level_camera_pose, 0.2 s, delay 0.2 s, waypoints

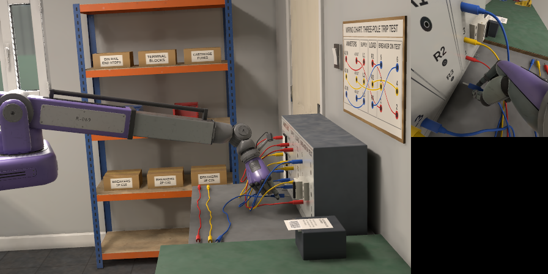R 205 527 1776, 47 87 15, -1 18 -98, 0, tips 16 40 122, 16 64 122, 7 32 72, -8 29 65, -17 31 57. Base. Camera 1391, -1 18 98, 100 5 0
R551632694547587515499518402000t500500500i500500500m500500500r500500500l500500500 B500500500

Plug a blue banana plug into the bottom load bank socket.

R553632694t501507498i501493499m500500501r500500501l501500502
